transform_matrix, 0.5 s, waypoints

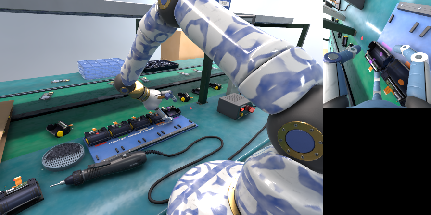R 559 -186 45, -8 -78 -62, 7 61 -79, 85, tips 0 -50 146, 44 26 147, -44 25 147. Base. Camera 41 283 399, 69 -57 -44, -63 -78 3
matrix: -0.994 0.071 -0.085 0.559 0.111 0.615 -0.781 -0.186 -0.004 -0.786 -0.619 0.045; gripper: 0.085; thumb: 0.000 -0.050 0.146; index: 0.044 0.026 0.147; middle: -0.044 0.025 0.147
base: 0.000 0.000 0.000

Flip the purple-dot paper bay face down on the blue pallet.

matrix: -0.994 0.071 -0.085 0.554 0.111 0.615 -0.781 -0.186 -0.004 -0.785 -0.619 0.045; thumb: 0.000 -0.051 0.146
